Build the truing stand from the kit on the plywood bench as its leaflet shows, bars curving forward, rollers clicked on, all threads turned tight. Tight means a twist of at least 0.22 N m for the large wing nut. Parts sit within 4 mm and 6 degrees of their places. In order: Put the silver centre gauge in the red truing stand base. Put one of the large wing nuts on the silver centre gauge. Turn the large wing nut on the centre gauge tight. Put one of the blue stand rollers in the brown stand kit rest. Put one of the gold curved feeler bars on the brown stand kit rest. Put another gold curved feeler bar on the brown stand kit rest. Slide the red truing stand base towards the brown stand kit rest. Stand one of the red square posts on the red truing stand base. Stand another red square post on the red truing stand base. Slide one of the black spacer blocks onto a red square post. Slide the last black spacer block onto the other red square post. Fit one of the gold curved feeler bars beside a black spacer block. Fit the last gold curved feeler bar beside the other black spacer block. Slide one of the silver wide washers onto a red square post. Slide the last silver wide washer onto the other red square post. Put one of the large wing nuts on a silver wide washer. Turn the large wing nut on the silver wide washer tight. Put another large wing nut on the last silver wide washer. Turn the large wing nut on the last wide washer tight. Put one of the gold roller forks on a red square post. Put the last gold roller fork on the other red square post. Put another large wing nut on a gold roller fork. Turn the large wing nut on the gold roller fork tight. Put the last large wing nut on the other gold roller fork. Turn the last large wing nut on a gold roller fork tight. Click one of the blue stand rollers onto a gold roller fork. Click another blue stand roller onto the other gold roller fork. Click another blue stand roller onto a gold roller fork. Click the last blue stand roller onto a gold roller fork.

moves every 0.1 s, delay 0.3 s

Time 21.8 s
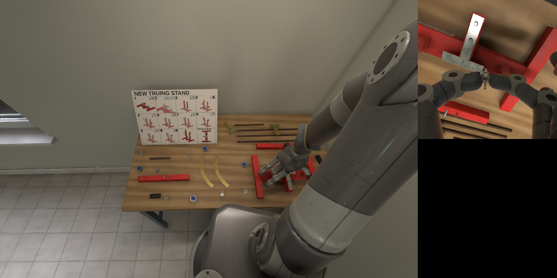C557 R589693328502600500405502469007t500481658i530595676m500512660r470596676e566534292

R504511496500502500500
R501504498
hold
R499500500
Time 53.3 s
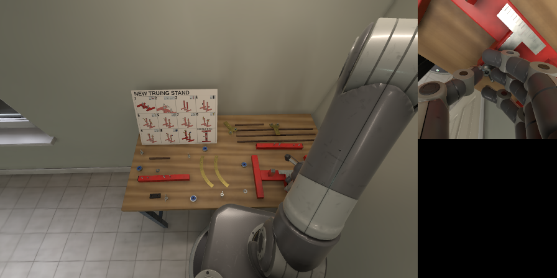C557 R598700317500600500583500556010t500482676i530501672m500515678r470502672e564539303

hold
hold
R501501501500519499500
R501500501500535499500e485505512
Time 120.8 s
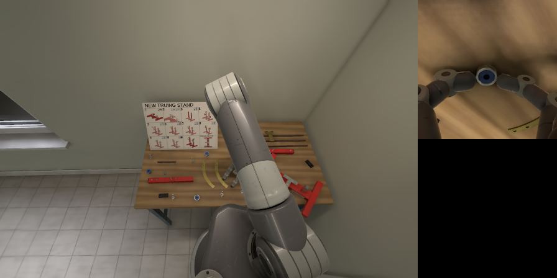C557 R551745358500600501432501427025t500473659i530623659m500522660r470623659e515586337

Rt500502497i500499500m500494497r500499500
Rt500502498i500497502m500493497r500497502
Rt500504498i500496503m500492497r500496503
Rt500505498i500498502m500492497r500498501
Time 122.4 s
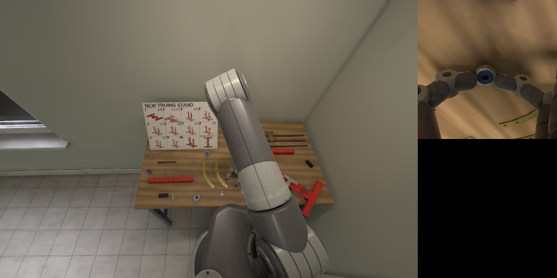C557 R551740358500600499445499417021t500474658i530606671m500519660r470609670e515581335

R496486498497459502500r500495503
R496486498497459503500
R496487497498460503500
R495487497498459503500
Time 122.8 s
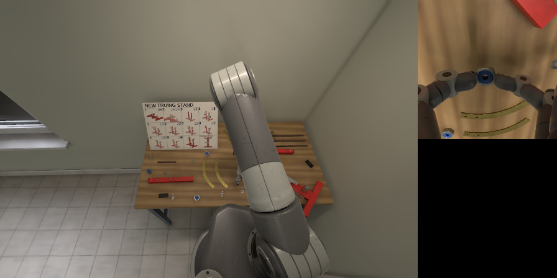C557 R550734357501600495503495400021t500474659i530608671m500519660r470603673e518575333

R494488498498459503500
R494489498498460504500
R495490498498459504500
R495491498499459504500
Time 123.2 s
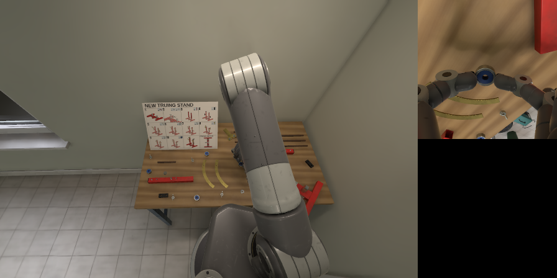C557 R548728356501600492563494422021t500474659i530608670m500519660r470600675e522568330

R494492499499460504500
R494492500498460504500
R494494501498459505500
R494495502499460505500
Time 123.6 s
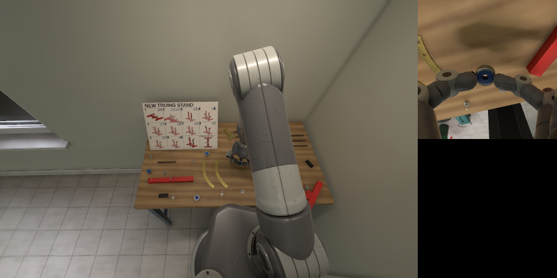C557 R545723355501600490597497475021t500474659i530608670m500519660r470600675e528563328

R495495502499460505500
R494496502499459505500
R494498504499459505500
R495499505499463505500
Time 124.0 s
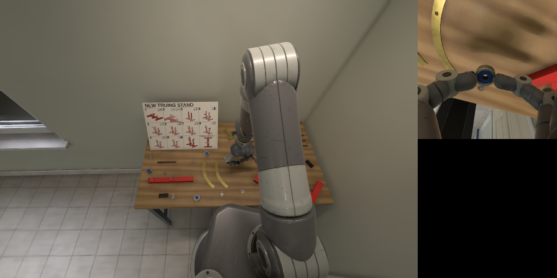C557 R543720356501599489593503537021t500474659i530608670m500519660r470600675e533560327

R497500503500478503500
R499500501500493501500
R500500500500499500500
hold
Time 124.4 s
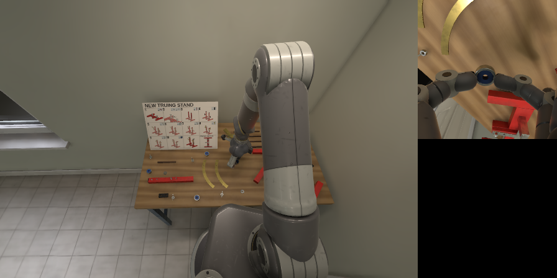C557 R540719357500599488554510584021t500474659i530608670m500519660r470600675e539559327

R500500500500497500500
R498500503500483502500
R495501506500467504500
R495502509500460505500
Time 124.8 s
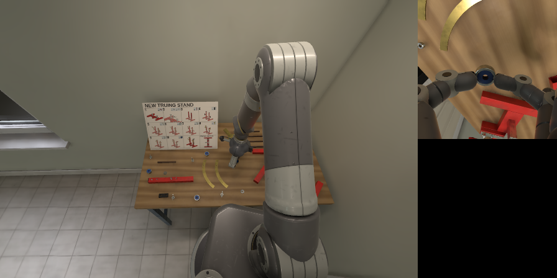C557 R540719358500599488548510587021t500474659i530608670m500519660r470600675e540559328

R495503510500459505500
R495504511500459504500
R495505513500459504500
R495506515500459505500
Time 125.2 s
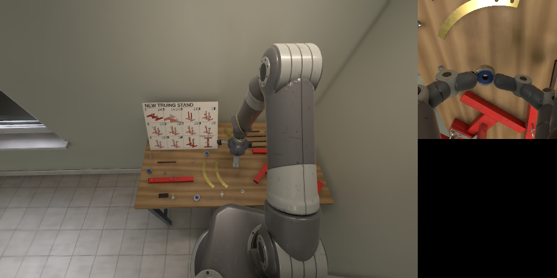C557 R538720360500599489507511599021t500474659i530608670m500519660r470600675e544561329

R497507517501459505500
R497509518501459505500
R496510519501459504500
R497511522502459504500
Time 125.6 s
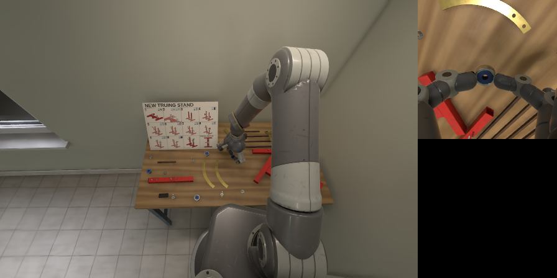C557 R536722366501599489446510583021t500474659i530608670m500519660r470600675e550565332

R498512523502460504500
R499513525502460504500
R499515527502459503500
R499516528503459503500
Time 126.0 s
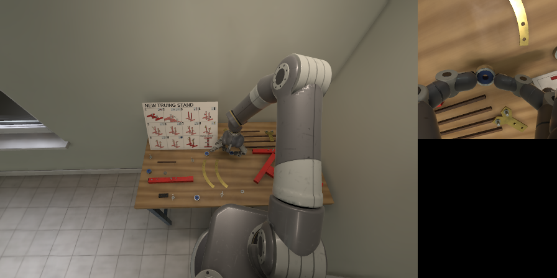C557 R535727375501600491406504535021t500474659i530608670m500519660r470600675e557573336

R499517527503459503500
R501516523503464502500
R501515518504470501500
R501511511504479501500
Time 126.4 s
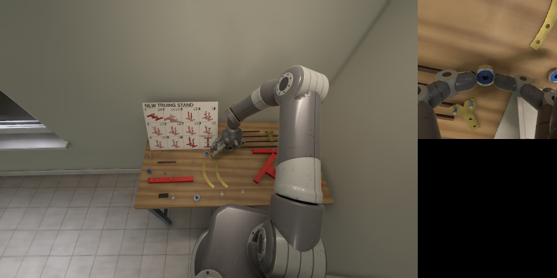C557 R534733386500600494404498473021t500474659i530608670m500519660r470600675e563584341

R500508505503486501500
R500508502502493500500
R500511500
R500510499
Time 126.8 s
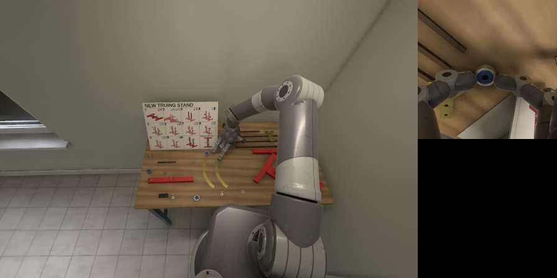C557 R535740394500600498426498433021t500474659i530608670m500519660r470600675e566593343

R500506499
hold
R500502500
hold
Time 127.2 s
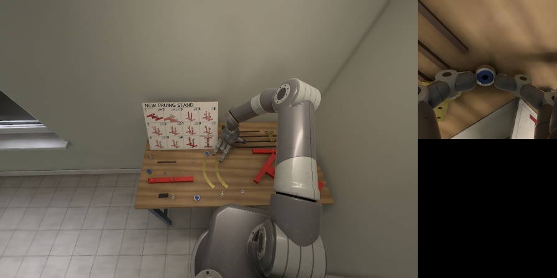C557 R535744395500600499431499428021t500474659i530608670m500519660r470601674e566596344

hold
R500501499500500499500t500507497m500489495r500499500
Rt500502499m500496499
R500500499t500499500m500501500r500501500
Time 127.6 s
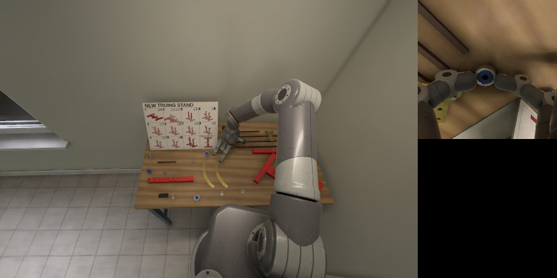C557 R535744395499600499431499428021t500474659i530608670m500519660r470601674e567597344

R500499499t500498500m500502500r500499501
R500497500t500496500m500504500r500499500
R500493500t500495500m500505500r500499500
R500486500t500493500i500508494m500510500r500512492
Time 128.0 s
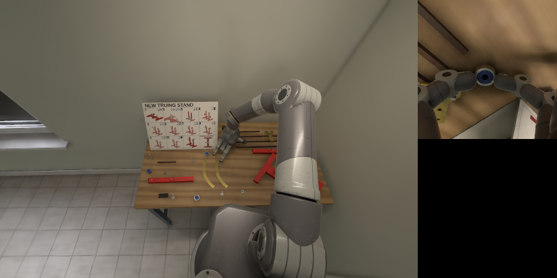C557 R535744395499600499431498428021t500474659i530608670m500519661r470602673e567597344

R500480500t500496499r500516490
R500480500i500509493r500516489
R500484500i500510492r500513490
R500492500t500501500i500508493r500509493
